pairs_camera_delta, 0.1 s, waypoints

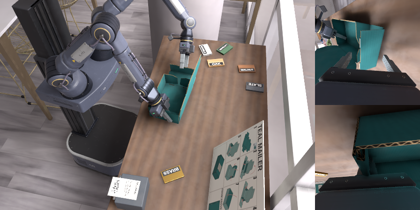R 61 65 1327, 53 66 54, 36 -75 56, 9. L 140 -204 1457, -9 99 13, 29 -10 95, 95. Base. Camera 1112, -5 -61 -79

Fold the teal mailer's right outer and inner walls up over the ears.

R: position x=+1 y=+8 z=+7 rotation rx=-0.2 ry=+1.4 rz=-0.6 grip=-9 | L: position x=-3 y=+21 z=+4 rotation rx=+0.0 ry=+0.3 rz=+0.2 | base forward=+0 left=+0 turn_left=+0.0
